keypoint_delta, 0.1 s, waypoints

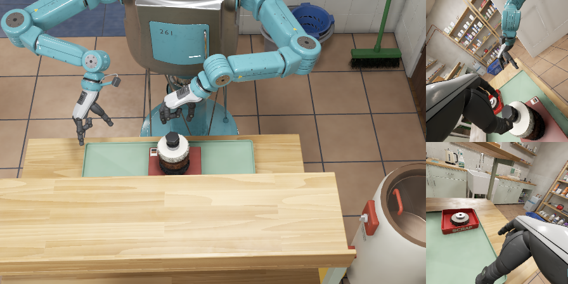R -351 1433 1028, 29 91 -31, -74 0 -67, 66, tips 15 -8 124, 15 101 125, 6 43 74. L -92 1323 998, -7 99 -9, 98 8 20, 37, tips 16 -12 124, 16 -84 126, 7 -43 71. Base. Camera 1572, 1 82 57, 100 -1 0

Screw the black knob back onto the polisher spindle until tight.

R501501500496499497503499503t500500501i500500501m500500500 L529486548487503484476484460t499509500i499491500m500500503 B500500500
